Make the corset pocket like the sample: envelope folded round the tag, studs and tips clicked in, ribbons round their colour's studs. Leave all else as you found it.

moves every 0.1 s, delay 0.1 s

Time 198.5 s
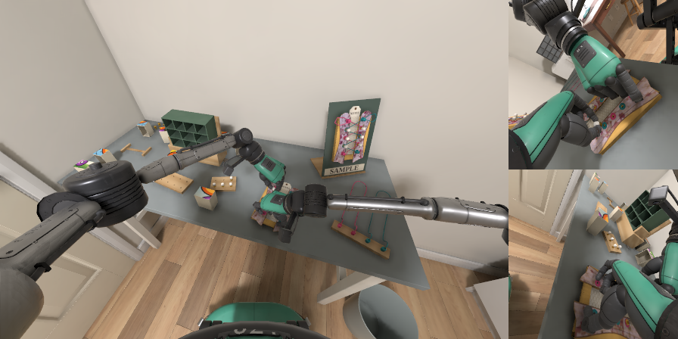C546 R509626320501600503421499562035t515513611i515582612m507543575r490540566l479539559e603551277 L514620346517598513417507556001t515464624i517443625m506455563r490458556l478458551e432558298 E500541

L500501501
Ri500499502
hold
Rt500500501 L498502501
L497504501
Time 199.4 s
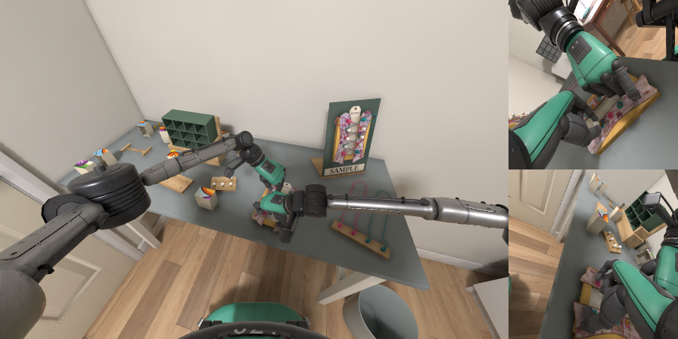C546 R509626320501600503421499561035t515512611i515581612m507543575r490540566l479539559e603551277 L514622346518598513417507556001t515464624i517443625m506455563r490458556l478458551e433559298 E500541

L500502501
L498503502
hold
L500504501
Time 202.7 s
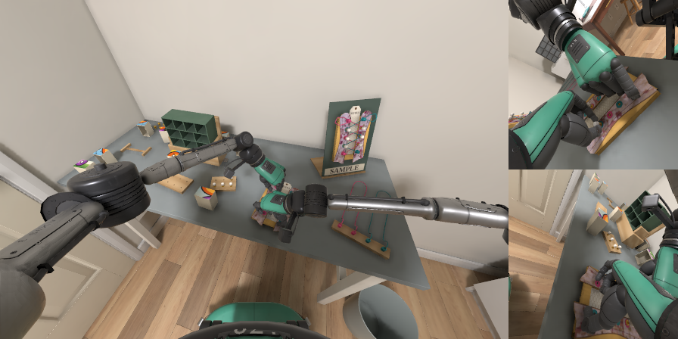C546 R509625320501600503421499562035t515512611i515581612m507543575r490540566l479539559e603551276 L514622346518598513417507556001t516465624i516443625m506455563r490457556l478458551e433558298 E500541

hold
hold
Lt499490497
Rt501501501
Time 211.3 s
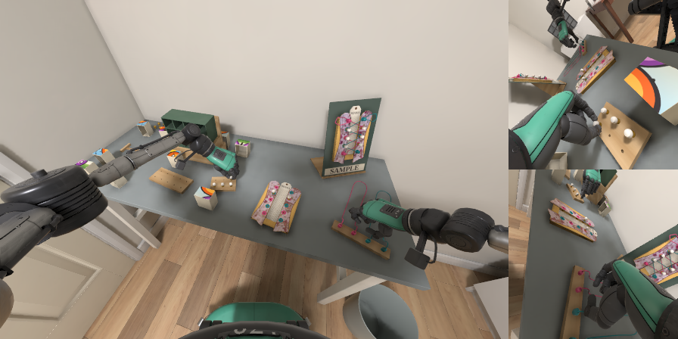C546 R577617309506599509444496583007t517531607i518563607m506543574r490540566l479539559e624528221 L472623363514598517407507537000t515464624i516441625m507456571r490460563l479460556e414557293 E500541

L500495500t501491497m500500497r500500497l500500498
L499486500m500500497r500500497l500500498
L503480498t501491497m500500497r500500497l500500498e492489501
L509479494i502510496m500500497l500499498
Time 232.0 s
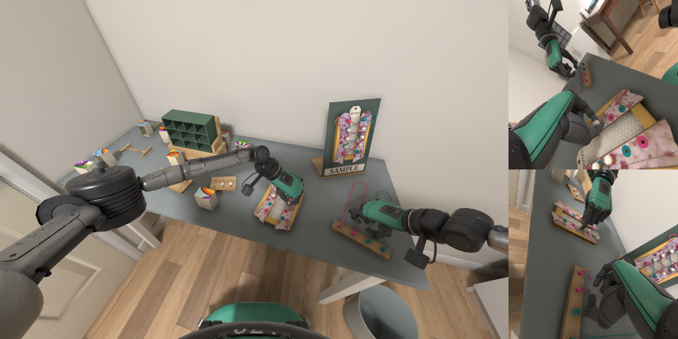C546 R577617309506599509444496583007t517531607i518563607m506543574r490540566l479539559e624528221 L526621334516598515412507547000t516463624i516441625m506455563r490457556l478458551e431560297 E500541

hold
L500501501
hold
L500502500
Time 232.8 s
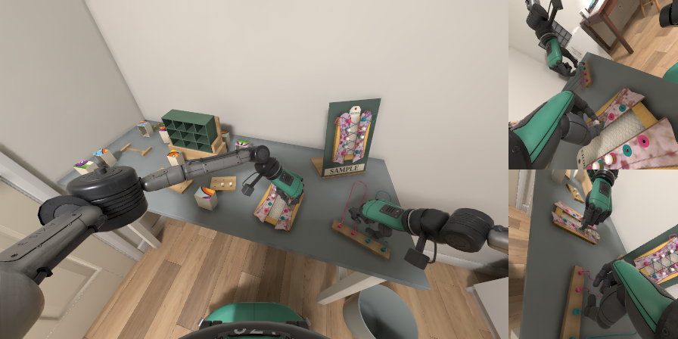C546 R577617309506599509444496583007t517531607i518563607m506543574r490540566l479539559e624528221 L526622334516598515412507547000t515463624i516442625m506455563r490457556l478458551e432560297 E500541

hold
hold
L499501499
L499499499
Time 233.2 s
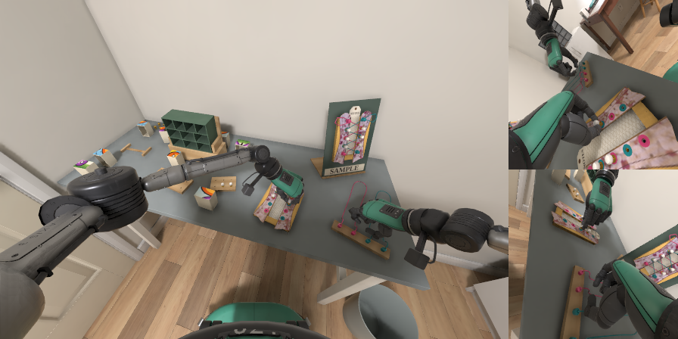C546 R577617309506599509444496583007t517531607i518563607m506543574r490540566l479539559e624528221 L526622334516598515412507547000t516464624i516442625m506455563r490457556l478458551e431560297 E500541

L500499500
hold
hold
L499500501
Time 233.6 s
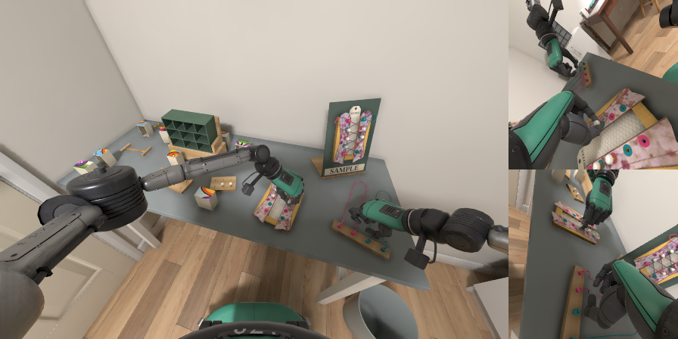C546 R577617309506599509444496583007t517531607i518563607m506543574r490540566l479539559e624528221 L526621334515598515412507547000t516464624i516442625m506455563r490457556l478458551e431560297 E500541

hold
hold
L500501500
hold
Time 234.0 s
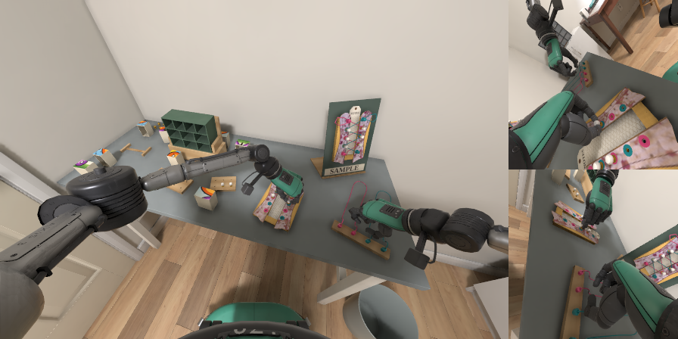C546 R577617309506599509444496583007t517531607i518563607m506543574r490540566l479539559e624528221 L526622334515598515412507547000t516464624i516442625m506455563r490457556l478458551e431560297 E500541

L500501499t500490497
L500501500
L500502500
L500502500
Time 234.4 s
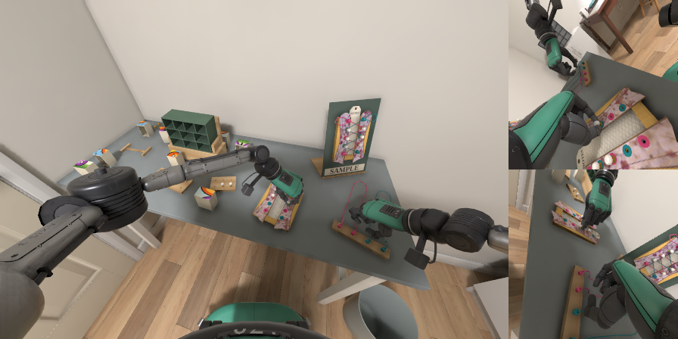C546 R577617309506599509444496583007t517531607i518563607m506543574r490540566l479539559e624528221 L526622334515598515412507547001t515464624i516442625m506455563r490457556l478458551e432560296 E500541

hold
hold
Lt501492497i501508497
Lt500497499i500503499
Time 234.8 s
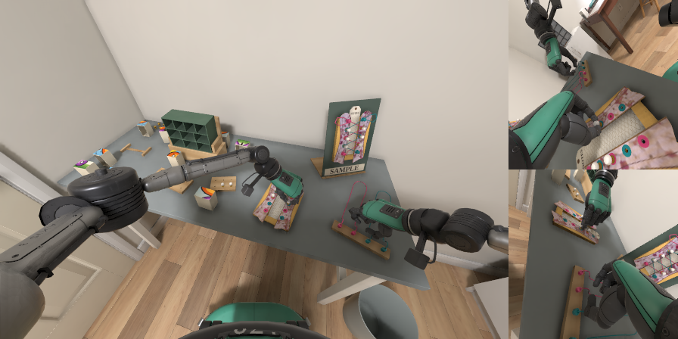C546 R577617309506599509444496583007t517531607i518563607m506543574r490540566l479539559e624528221 L526623334515598515412507547001t515464624i516442625m506455563r490457556l478458551e432560296 E500541

L500501500t500501500i500499500
Lt500501500i500499500
Lt500502500i500498500
Lt500502500i499498500
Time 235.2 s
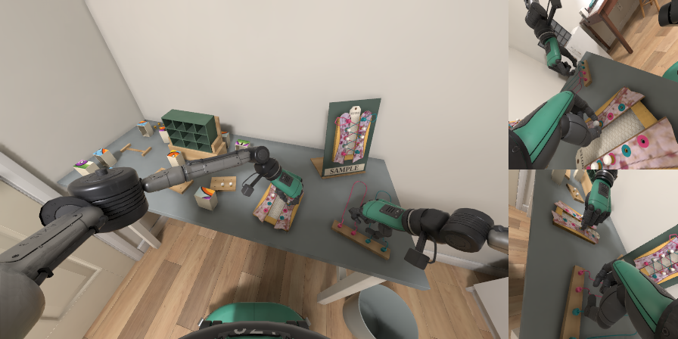C546 R577617309506599509444496583007t517531607i518563607m506543574r490540566l479539559e624528221 L526623334515598515412507547004t515467624i516440625m506455563r490457556l478458551e432560296 E500541

Lt500502500i499497500
Lt501502500m500501503r500502502l500501502
Lm500502504r500503504l500501503
Lt500501500i500499500m500501507r500502506l501502506
Ll500501504
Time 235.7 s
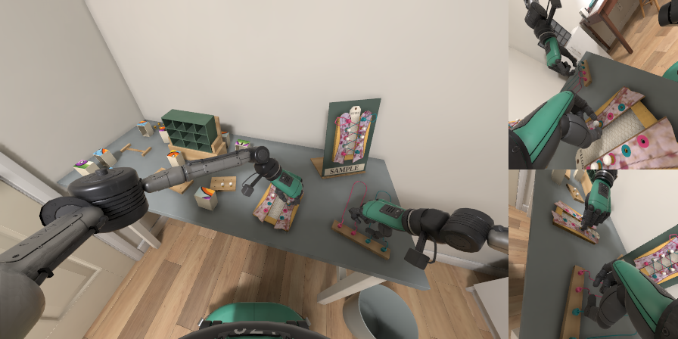C546 R577617309506599509444496583007t517531607i518563607m506543574r490540566l479539559e624528221 L526623334515598515412507547007t515469624i515437625m506457566r490459559l478459553e432560296 E500541

L500496500m500500503l500500503
L500492500499500500500m500500502r500500502l500500502
L501489501495501504500m500500502r500500502
L501490501491502507500m500500502r500500502
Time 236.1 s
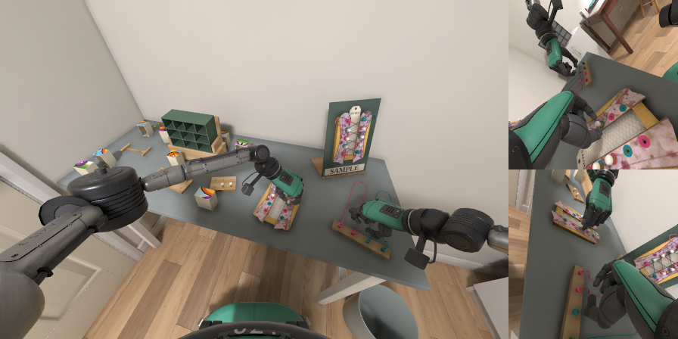C546 R577617309506599509444496583007t517531607i518563607m506543574r490540566l479539559e624528221 L526621334515598514412507547007t515469624i515437625m507457571r490460563l478460558e433559297 E500541

L502493500492501505500m500500502r500500502l500500501
Lr500500502
Lm500499502
Ll501501501
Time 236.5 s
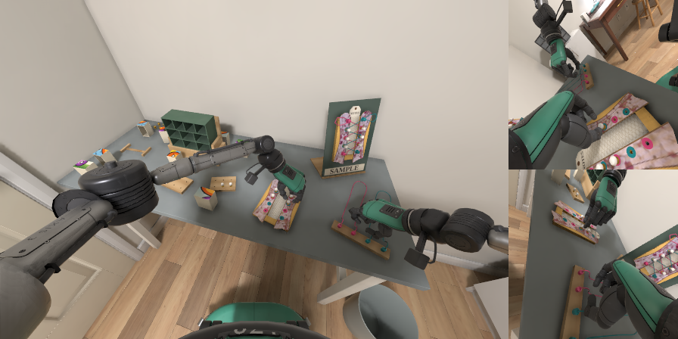C546 R577617309506599509444496583007t517531607i518563607m506543574r490540566l479539559e623528221 L526619334509599505412506548007t515469624i515437625m507457573r490460566l478460559e437557298 E500541

hold
hold
Lt500496500i500504500
L499501500
L499501500t500496500i500505500
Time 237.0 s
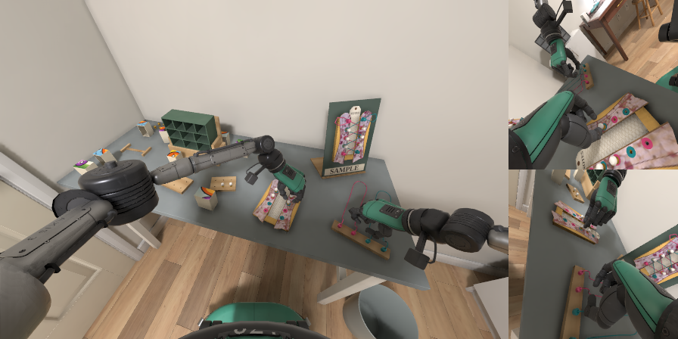C546 R577617309506599509444496583007t517531607i518563607m506543574r490540566l479539559e624528221 L526619334509599505412506548005t515467624i515439625m507456574r490460566l479461560e437557298 E500541

L500501500t500496500i501505500
L500502500t500496500i501505500
L500503500t500496500i501505500
L500505500t500496500i500505500
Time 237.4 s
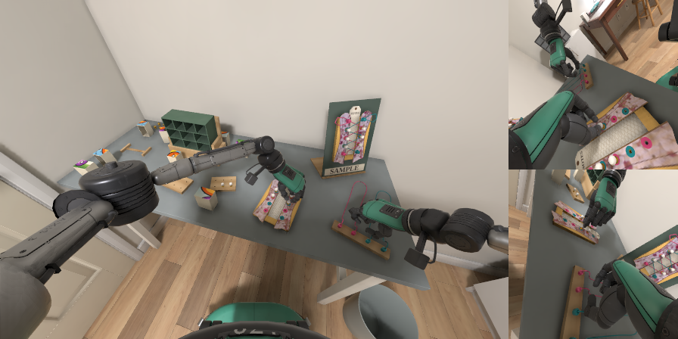C546 R577617309506599509444496583007t517531607i518563607m506543574r490540566l479539559e624528221 L526620334509599505412506548000t515462624i516445626m507456575r490460566l479461560e437558298 E500541

L500507500t500496500i500504500e502499501
L500508500t500498500i500502500e502500501
L499510500500500501500t501492498i502509497m500500499r500500499l500500499
Lt501489497i502512496m500500497r500500497l500500498
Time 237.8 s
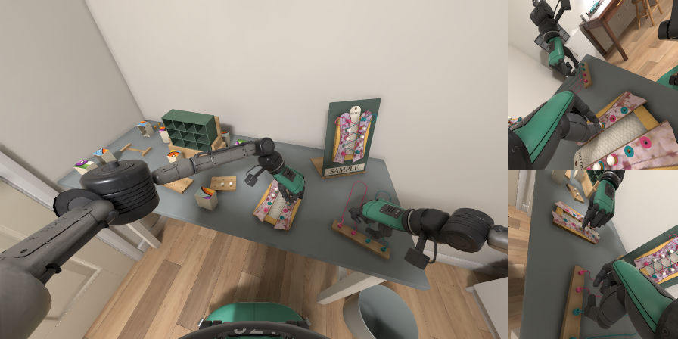C546 R577617309506599509444496583007t517531607i518563607m506543574r490540566l479539559e624528221 L527621335509599505412506548000t515460625i516448626m507456574r490460566l479461560e438557299 E500541

Lt502488496i502512496l500500497
Lt501493498i501505498m500500497r500500497
Lt501489497i501508497r500499498l500499499
Lt501491498i501506498m500500498l500499499
L499505500t501495498i500502499m499500500r500500501l501500500
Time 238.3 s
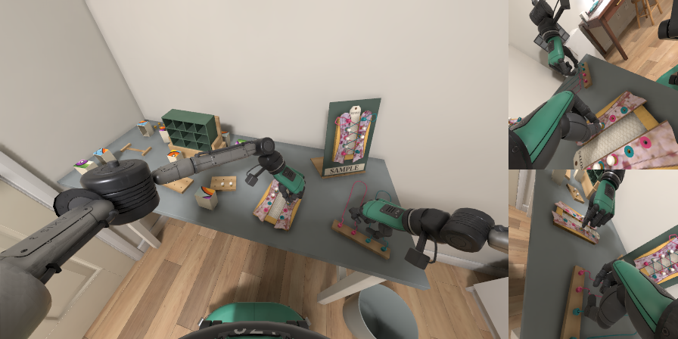C546 R577617309506599509444496583007t517531607i518563607m506543574r490540566l479539559e624528221 L527620335509599506412505548000t514460625i517450625m507456570r490459562l479460556e438557299 E500541

L499502500t501503499i499494500m500500503r500500502l500500502
L500498500t501509499i498486501m500500504l500501503
L499493501t501509500i499487500r500500502l500500502
L492490502t500508500i499491499r500500502l500500501
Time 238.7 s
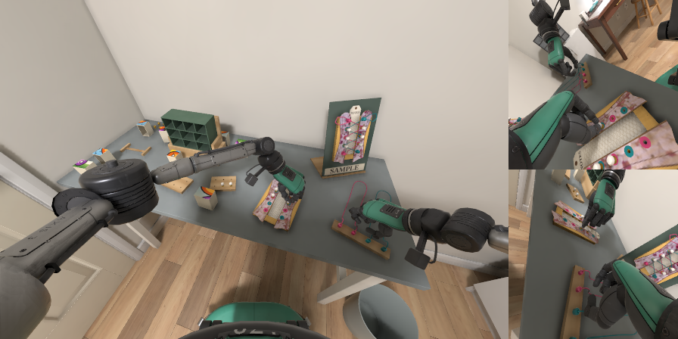C546 R577617308506599509444496583007t517531607i518563607m506543574r490540566l479539559e624528220 L526620334508600505412505548002t515465624i516441626m506456573r490459564l479461558e437557298 E500541

L483491505501499499500t500503500i500498499l500500501
L468492510502498499500r500501501
L455492514502497498500t500499500
L448493516502497498500e460495492
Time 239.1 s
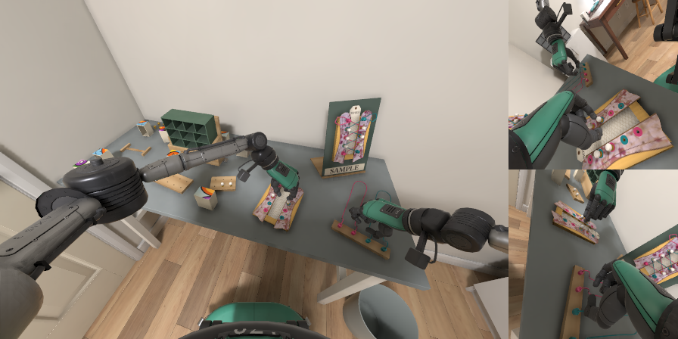C546 R577617309506599509444496583007t517531607i518563607m506543574r490540566l479539559e623528221 L516616338509599508412505546009t515470624i516436625m506456574r490460566l478461560e425556297 E500541

L447495516502497498500e463494491
L447497517502497499500e466495489
L447498517502496499500e469498488
L447497517502496499500e472497487
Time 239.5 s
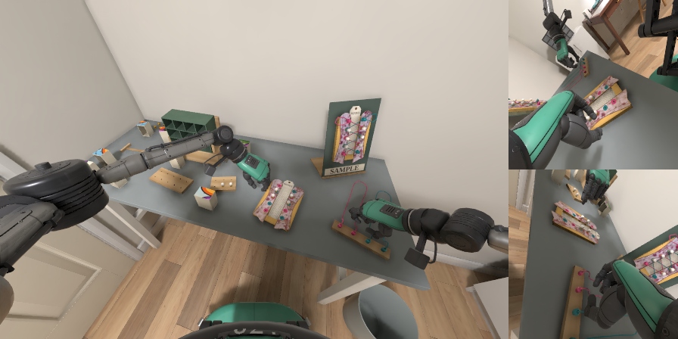C546 R577617309506599509444496583007t517531607i518563607m506543574r490540566l479539559e624528221 L494614345512599511409506542008t515469624i516437625m506456574r490460566l478461560e410554293 E500541

L447497516502497498500e475496487
L449496516502497498500
L454497515502497499500
L468501511502498500500
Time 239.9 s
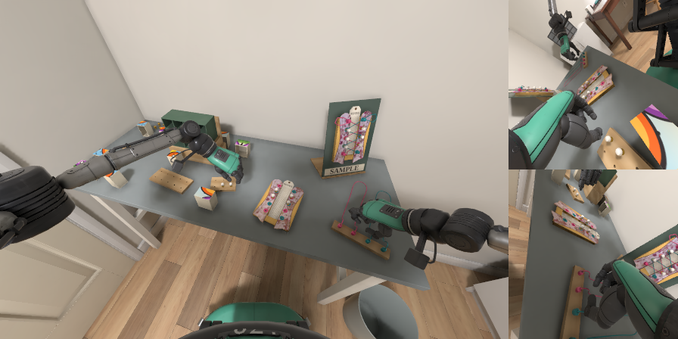C546 R577617309506599509444496583007t517531607i518563607m506543574r490540566l479539559e624528221 L472613352514598515408507538008t515469624i516437625m506456574r490460566l478461560e401553288 E500541

L482507506
L493506502
L498502500
hold
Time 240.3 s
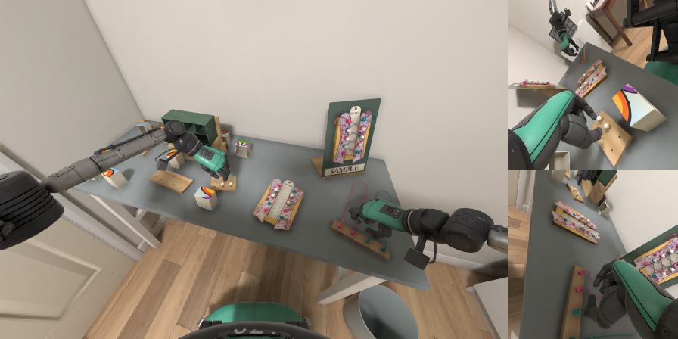C546 R577617309506599509444496583007t517531607i518563607m506543574r490540566l479539559e624528221 L465614355514598517407507537008t515469624i516437625m506456574r490460566l478461560e400553287 E500541

hold
L500511501
L500521501
L500521500
L500515500
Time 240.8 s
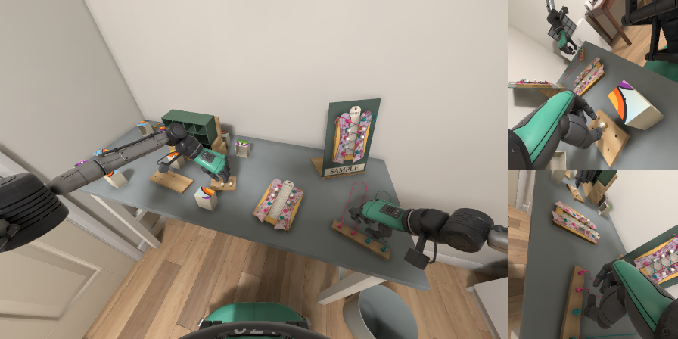C546 R577617309506599509444496583007t517531607i518563607m506543574r490540566l479539559e624528221 L464620355514598517407507537008t515469624i516437625m506456574r490460566l478461560e402556287 E500541

L500507500
hold
hold
Lt500496500i500503500
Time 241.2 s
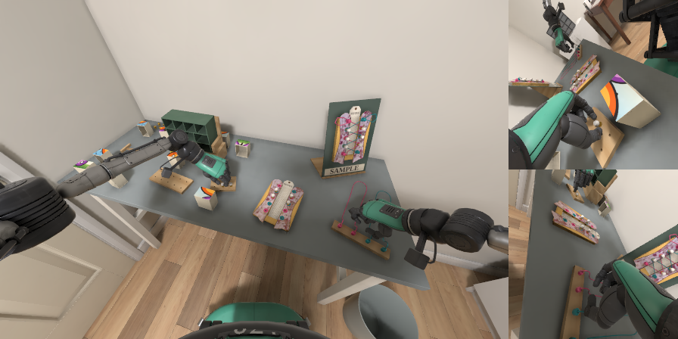C546 R577617309506599509444496583007t517531607i518563607m506543574r490540566l479539559e624528221 L464623355514598517407507537008t515469624i516437625m506456574r490460566l478461560e402557287 E500541

hold
Lt500496500
L500500499t500496500i500503500
hold
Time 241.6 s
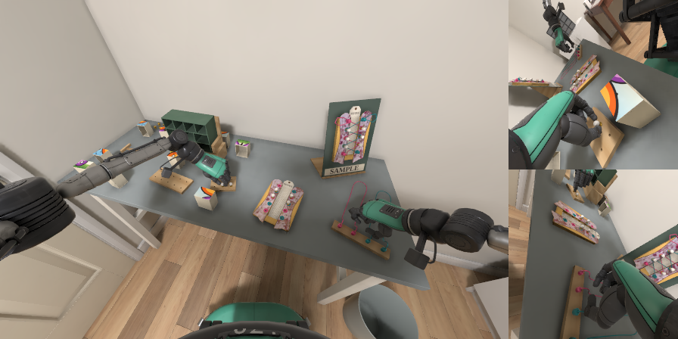C546 R577617309506599509444496583007t517531607i518563607m506543574r490540566l479539559e624528221 L464623355514598517407507537002t515465624i516439625m506456574r490460566l478461560e402557287 E500541

Lt500501500i500499500
Lt500496499i500503499l501500499
Lt501492497i501508497m500500497r500500497l501500497
Lt501489497i502510497
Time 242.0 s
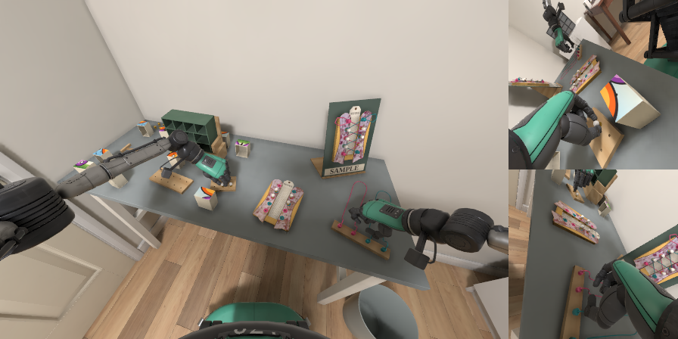C546 R577617309506599509444496583007t517531607i518563607m506543574r490540566l479539559e624528221 L464623355514598517407507537000t515464624i516440625m506456573r490460565l479461558e402557287 E500541

Lt501491497m500500497r500500497l501500497
Lt501491497m500500497r500500497l500500498
Li501509497m500500497l500500498
L500494500m500500497r500500497l500500498
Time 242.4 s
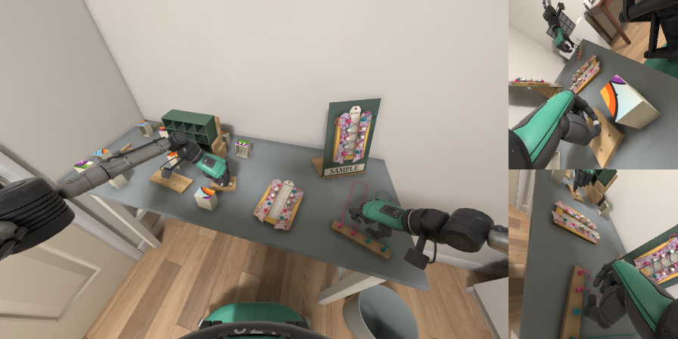C546 R577617309506599509444496583007t517531607i518563607m506543574r490540566l479539559e624528221 L464623355514598517407507537000t515463624i516441625m507456569r491460561l479461555e402557287 E500541

L500485500m500500497r500500497l500499498
L505479498e494489501
L513479494500501500500m500500497r499499498l500499498
L527484488500502500500
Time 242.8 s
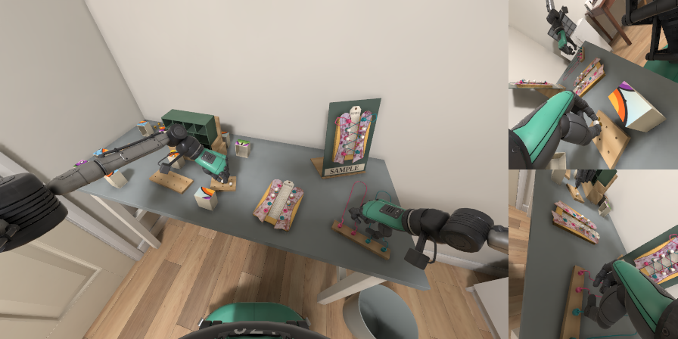C546 R577617309506599509444496583007t517531607i518563607m506543574r490540566l479539559e624528221 L467616353514598517407507537000t515463624i516441625m507456566r490460558l479460553e400554287 E500541

L544492481500504500500m500500497
L556497475500505500500m500499498r500499499l500499499
L559500473500505500500e518503511
L558502474500505499500e522502512
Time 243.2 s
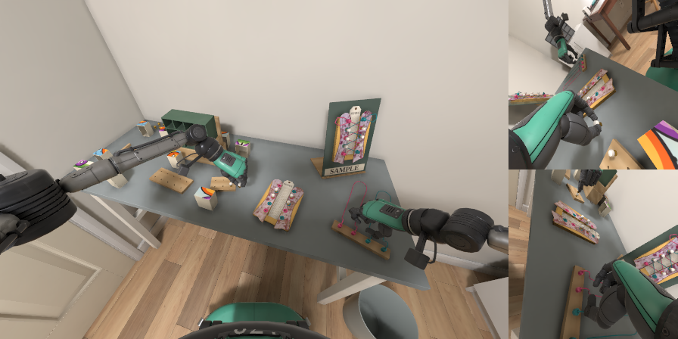C546 R577617309506599509444496583007t517531607i518563607m506543574r490540566l479539559e624528221 L489613344514598516410506543000t515463624i516441625m507455563r490459557l478459551e406554290 E500541

L556506475500505499500r500498499
L546510479500504500500
L530516486500502500500
L514515494500501499500
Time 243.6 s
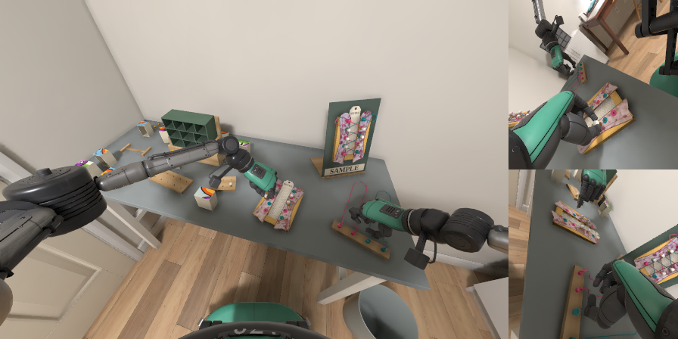C546 R577617309506599509444496583007t517531607i518563607m506543574r490540566l479539559e623528221 L508618335515598515412506548000t515463624i516441625m507455563r490457556l478458551e416558294 E500541

L504508498
hold
hold
hold
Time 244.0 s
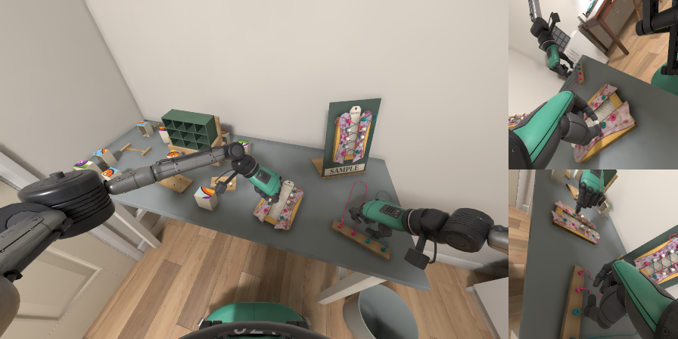C546 R577617309506599509444496583007t517531607i518563607m506543574r490540566l479539559e624528221 L509620335516598515413507548000t515463624i516441625m507455563r490457556l478458551e417559293 E500541

L499501499
L498502498
L499502499
L501502500
L502502500
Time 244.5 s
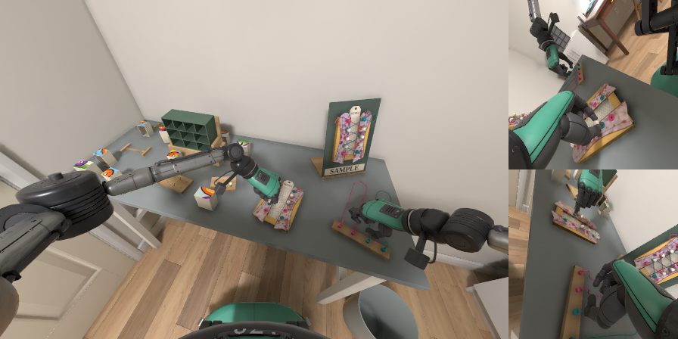C546 R577617309506599509444496583007t517531607i518563607m506543574r490540566l479539559e624528221 L509621334516598515413507548000t515463624i516441625m507455563r490457556l478458551e417559293 E500541

L501502500
hold
hold
L499500501
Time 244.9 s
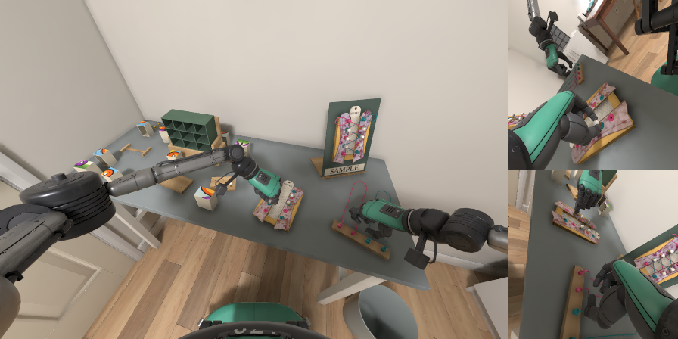C546 R577617309506599509444496583007t517531607i518563607m506543574r490540566l479539559e624528221 L509622334516598515413507548000t515463624i516441625m507455563r490457556l478458551e417560293 E500541

L499501500
hold
L500501500
L500502500
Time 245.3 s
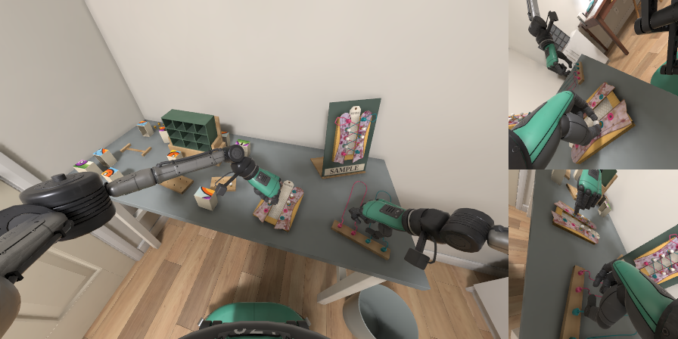C546 R577617309506599509444496583007t517531607i518563607m506543574r490540566l479539559e624528221 L509622334516598515413507548000t515463624i516441625m507455563r490457556l478458551e417560293 E500541

L500502500
hold
hold
Lt501496499i501505499
